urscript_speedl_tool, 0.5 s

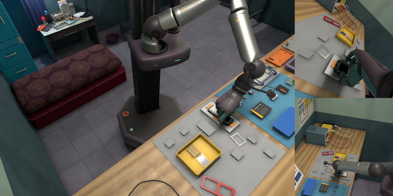R 323 726 502, 2 100 -3, -80 0 -61, 18, tips 15 22 108, 17 66 109, 6 45 62, -10 43 56, -22 42 51. Base. Camera 1550, -1 76 65, 100 2 0

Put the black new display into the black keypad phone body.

speedl(in_tool([0.001, 0.000, -0.002, 0.00, 0.00, 0.00]), a=5)
rq_move(183)
set_thumb([0.000, -0.040, 0.014])
set_index([-0.009, 0.050, 0.017])
set_middle([0.000, 0.001, 0.004])
set_ring([0.000, -0.002, 0.004])
set_little([-0.001, 0.000, 0.003])
set_base([0.000, 0.000, 0.000])
